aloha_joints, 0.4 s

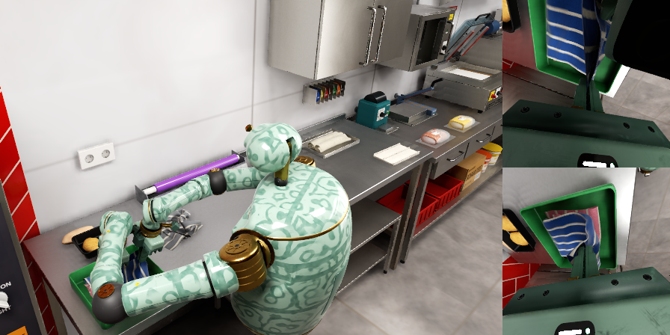R joints 75 -1 -80 84 91 -111 51, 461 90 165, 30 7 -95, -88 41 -25, 1. L joints 76 40 -78 101 97 -102 -23, 510 183 167, 27 -2 -96, -88 41 -25, 3. Torso joints 489. Base. Camera -267 946 1105, 33 -81 -48, -92 -39 3
[1.321, 0.693, -1.357, 1.755, 1.698, -1.786, -0.408, 0.03, 1.305, -0.024, -1.398, 1.459, 1.584, -1.939, 0.881, 0.01, 0.489, 0.000, 0.000, 0.000]

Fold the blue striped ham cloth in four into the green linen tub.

[1.316, 0.634, -1.345, 1.654, 1.667, -1.757, -0.464, 0.05, 1.299, -0.016, -1.383, 1.394, 1.543, -1.900, 0.789, 0.00, 0.489, 0.000, 0.000, 0.000]
